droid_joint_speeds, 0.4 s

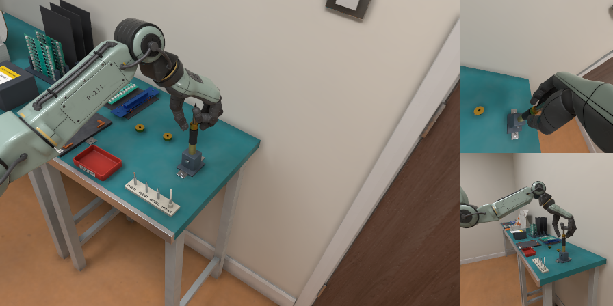R joints 26 18 96 -15 -80 23, 615 -297 151, 0 0 -100, 63 -78 0, 24, tips 20 34 148, 31 77 149, 8 77 149, -14 48 80. Torso joints 717. Camera -31 -483 702, 72 10 -69, 25 -96 13

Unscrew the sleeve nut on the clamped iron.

[-0.26, 0.25, -0.39, -0.73, -0.52, 1.43, 0.83, 0.000, 0.007, 0.000, 0.000, -0.006, 0.000, 0.000, -0.007, 0.000, 0.000, 0.000, 0.000, 0.000]
